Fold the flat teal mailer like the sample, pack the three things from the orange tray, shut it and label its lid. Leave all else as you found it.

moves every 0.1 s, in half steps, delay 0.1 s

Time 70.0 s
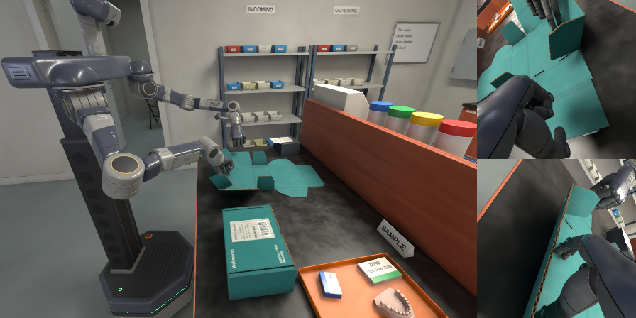C526 R485626453527596501506497600092t515493624i524600625m506599625r490540566l478540559e428569364 L496623529499600505484495599004t517476606i521458563m506456574r490460566l479461560e423565577

L504554512
Rt509514502 L502530501e505506493
hold
hold
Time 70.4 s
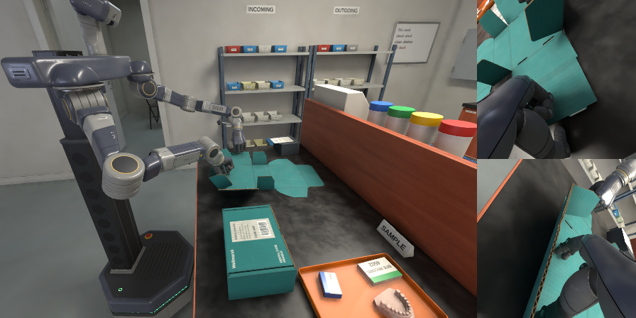C526 R485626453527596501506497600092t515493624i524600625m506599625r490540566l478540559e428569364 L497632532499600509490491599004t517476606i521458563m506456574r490460566l479461560e426567574

Ri501490502 L501502492
L501502483
Rt510514503 L500502478
L501502483
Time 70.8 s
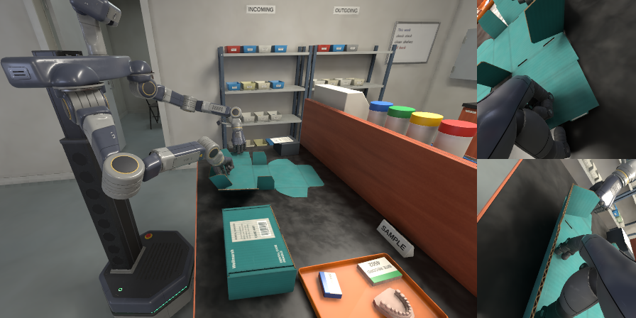C526 R485626453527596501506497600092t515493624i524600625m506599625r490540566l478540559e428569364 L497632530500600509489491599004t517476606i521458563m506456574r490460566l479461560e426567574

L500496489
L500490494
Ri501490502 L501490507
R500534494 L500498515
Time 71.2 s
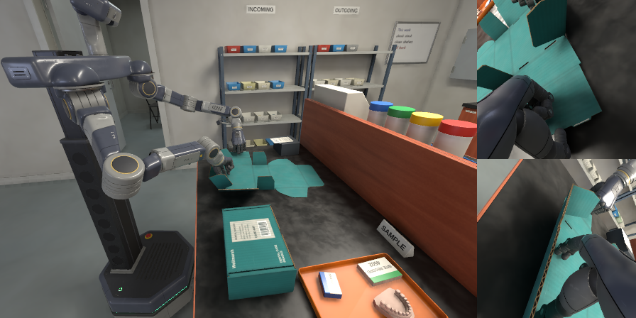C526 R485626453527596501506497600092t515493624i524599625m506599625r490540566l478540559e428569364 L496631529499600509489491599005t517478607i521458563m506456574r490460566l479461560e426567574

L501508513
Rt509514502 L501512503
L503510493
Rt509513502 L503504488
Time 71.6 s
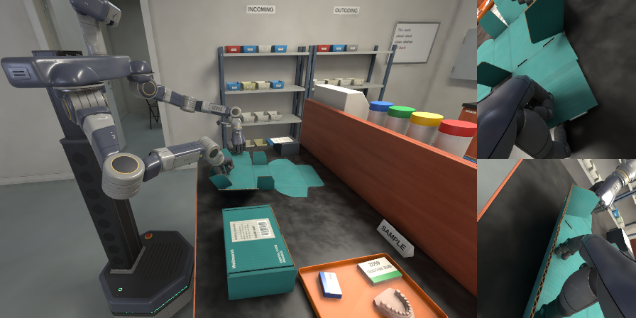C526 R485626453527596501506497600092t515493624i524600625m506599625r490540566l478540559e428569364 L496632531500600509489491599004t517476606i521458563m506456574r490460566l479461560e426567574

L502502486
L502502486
Ri501489502 L500494489494500500500
L501484492486500498500e493500506
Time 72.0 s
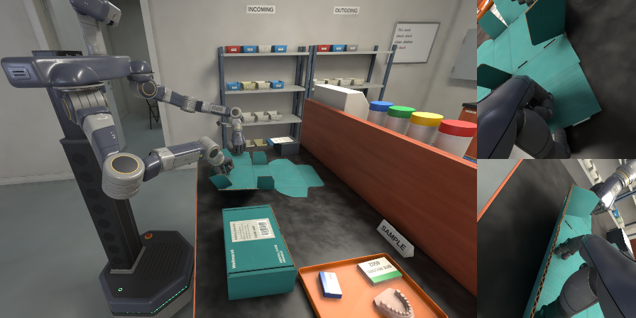C526 R485626453527596501505497600092t515493624i524599625m506599625r490540566l478540559e428569364 L497632529500600509489491599006t517478607i521458563m506456574r490460566l479461560e426567574

Rt509514502 L501480492483500499500
L501480492483500499500
L500474489479500498500
L500468485473500497500
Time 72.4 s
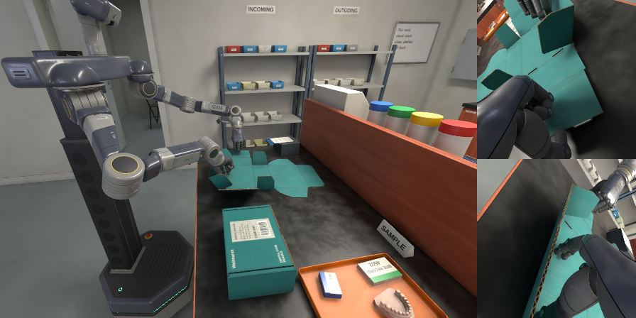C526 R485626453527596502505497600092t515492624i524599626m506599625r490540566l478540559e428570364 L497627528501600496489504599006t517479608i521458563m506456574r490460566l479461560e424568575

L499466480471502497500
Rt508515502i501490501 L501468477468502498500
Rt508516502 L500470474468500498500
Rt508516503 L500474470468500498500
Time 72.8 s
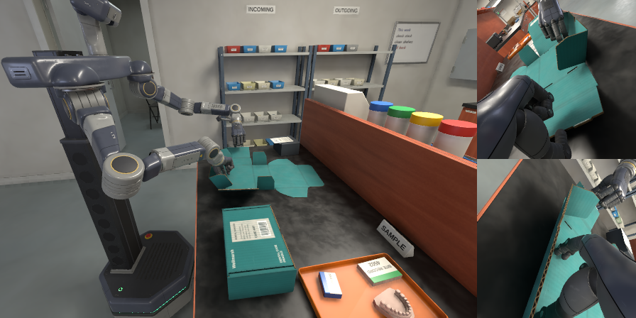C526 R485626453527596502505497600093t515492624i524599625m506599625r490540566l478540559e428570364 L497620526503597475489525596007t517479608i521458563m506456574r490460566l479461560e422571574

Rt508517503 L500478468468502498500e496520488
Ri501491502 L500480463468502498500e499520487
Rt509518503 L502486447473502497500e499524482
L503498441481502499500e501524481
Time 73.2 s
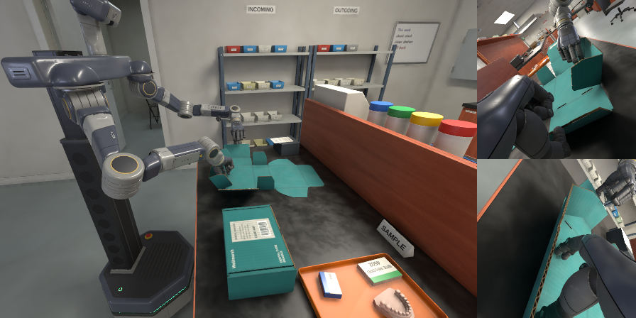C526 R485626453527596501506497600092t515492624i524599625m506599625r490540566l478540559e428570364 L497613520506589454490546588003t516476604i521458563m506456574r490460566l479461560e420575573

L500520474494502500500e501516487
L499544517506500500500e499504497
L503546536514498502500
Ri501489502 L501544529518500503500
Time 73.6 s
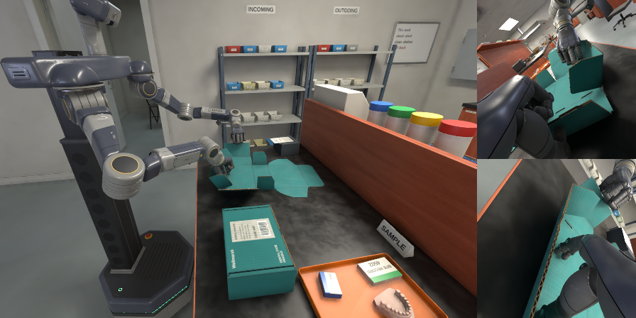C526 R485626453527596501506498600091t515494624i524600625m506599625r490540566l478540559e428569364 L497618518505588453491547588004t517476606i521458563m506456574r490460566l479461560e421578570

L502528494513500501500
L503508462504500500500
Ri501488502 L501484455496500500500
L503464462492500499500
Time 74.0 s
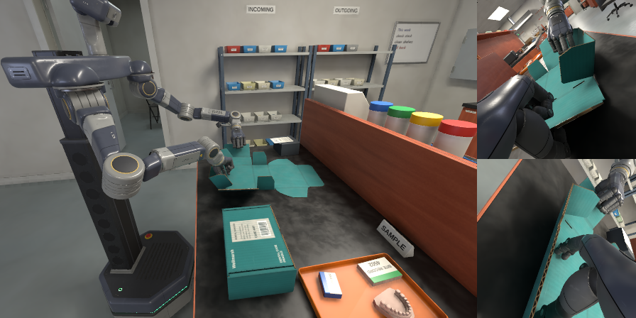C526 R485626453527596501506497600091t515493624i524600625m506599625r490540566l478540559e428569364 L497622515505591459490541591004t517477606i521458563m506456574r490460566l479461560e421578570

L503454467e501492507
L501454466502500501500e506484511
L500458457506500502500e510482506
L502464449510500502500l500501500
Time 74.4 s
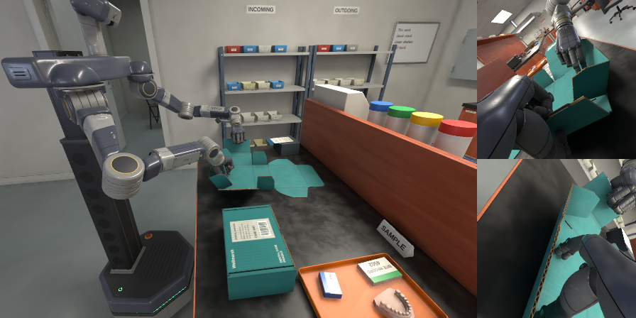C526 R485626453527596501506497600092t515493624i524599625m506599625r490540566l478540559e428570364 L497612509505591458490542590007t517479607i521458563m506456574r490460566l479460560e422576571

Rt508517503 L502472442514500502500
L503478441518500503500
L504484439520500504500
Rt508517502 L504488439520500504500e541464491
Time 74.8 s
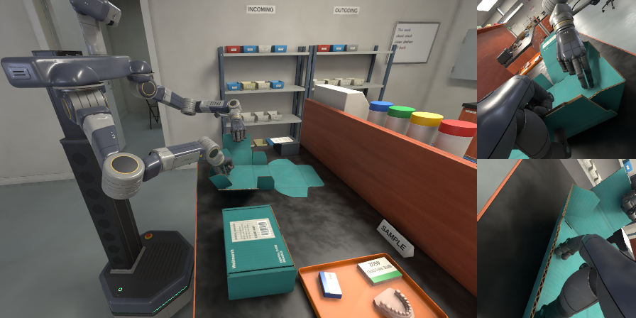C526 R485626453527596501506497600092t515493624i524599625m506599625r490540566l478540559e428569364 L497605499504595470490530595005t517478607i521458563m506456574r490460566l479460559e427571571

Ri501488502 L501494440518500503500e540464486
L503498441516498502500e539472479
L504504439514498502500e539476475
L502506442510500502500e535480473
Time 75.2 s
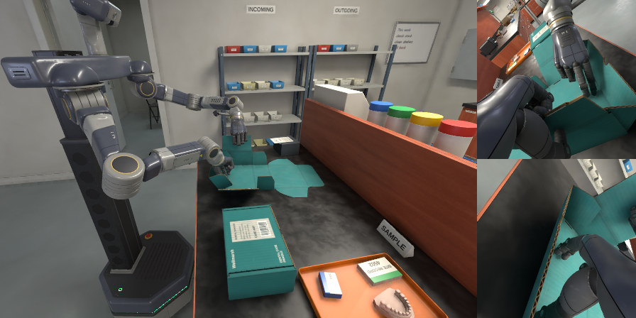C526 R485626453527596501506497600092t515493624i524600625m506599625r490540566l478540559e428569364 L497604486502599484490516598006t517478607i521458563m506456574r490460566l479461560e436563568

L502502464506500500500e520488482
L502500486
hold
hold
